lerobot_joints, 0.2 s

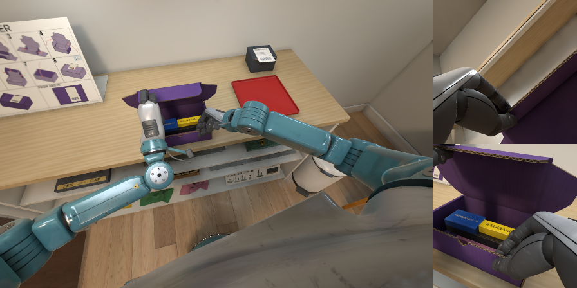R joints 31 40 -42 119 25 -57 75, 498 -110 55, 8 57 -82, 99 -13 0, 0, tips 16 41 124, 21 53 125, 4 53 125. L joints 55 19 -87 99 -70 -76 102, 566 -2 187, 96 -13 -24, -24 3 -97, 0, tips 14 -42 124, 18 -54 125, 4 -55 126. Torso joints 248. Base. Camera 156 -27 528, 49 -21 -84, -39 -92 0
{"right_j1.pos": 30.7, "right_j2.pos": 40.1, "right_j3.pos": -42.1, "right_j4.pos": 118.7, "right_j5.pos": 25.0, "right_j6.pos": -57.0, "right_j7.pos": 74.5, "right_grip.pos": 0, "right_thumb_x.pos": 15.8, "right_thumb_y.pos": 40.7, "right_thumb_z.pos": 124.1, "right_index_x.pos": 21.4, "right_index_y.pos": 53.1, "right_index_z.pos": 125.4, "right_middle_x.pos": 3.6, "right_middle_y.pos": 53.2, "right_middle_z.pos": 125.2, "left_j1.pos": 54.7, "left_j2.pos": 18.8, "left_j3.pos": -86.9, "left_j4.pos": 98.7, "left_j5.pos": -69.6, "left_j6.pos": -76.4, "left_j7.pos": 101.9, "left_grip.pos": 0, "left_thumb_x.pos": 14.4, "left_thumb_y.pos": -41.6, "left_thumb_z.pos": 123.8, "left_index_x.pos": 17.8, "left_index_y.pos": -54.3, "left_index_z.pos": 125.2, "left_middle_x.pos": 4.0, "left_middle_y.pos": -55.0, "left_middle_z.pos": 126.3, "t1.pos": 247.8, "forward.pos": 0.0, "left.pos": 0.0, "turn_left.pos": 0.0}

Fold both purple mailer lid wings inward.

{"right_j1.pos": 30.8, "right_j2.pos": 40.1, "right_j3.pos": -42.1, "right_j4.pos": 118.6, "right_j5.pos": 25.2, "right_j6.pos": -57.1, "right_j7.pos": 74.4, "right_grip.pos": 0, "right_thumb_x.pos": 17.8, "right_thumb_y.pos": 56.7, "right_thumb_z.pos": 117.1, "right_index_x.pos": 20.4, "right_index_y.pos": 41.1, "right_index_z.pos": 120.4, "right_middle_x.pos": 4.6, "right_middle_y.pos": 47.2, "right_middle_z.pos": 122.2, "left_j1.pos": 55.9, "left_j2.pos": 19.9, "left_j3.pos": -83.0, "left_j4.pos": 104.8, "left_j5.pos": -57.9, "left_j6.pos": -74.6, "left_j7.pos": 93.2, "left_grip.pos": 0, "left_thumb_x.pos": 16.4, "left_thumb_y.pos": -58.6, "left_thumb_z.pos": 116.8, "left_index_x.pos": 19.8, "left_index_y.pos": -41.3, "left_index_z.pos": 121.2, "left_middle_x.pos": 4.0, "left_middle_y.pos": -47.0, "left_middle_z.pos": 123.3, "t1.pos": 247.8, "forward.pos": 0.0, "left.pos": -0.1, "turn_left.pos": 0.0}
